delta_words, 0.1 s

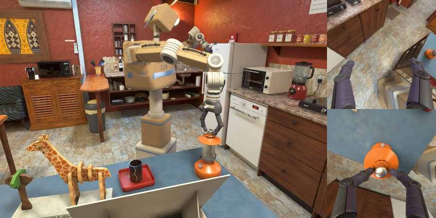R 214 384 832, 0 100 0, -63 0 77, 37, tips 0 -27 146, 0 26 146. L 409 142 1566, 50 73 -46, -51 -18 -84, 126, tips 0 75 146, 0 -74 147. Base. Camera 614, 0 32 95, 100 0 0

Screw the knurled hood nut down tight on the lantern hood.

R right 0 ccw 31 close 2t500502500i500497500 L right 0 tipaway 0 B500500500
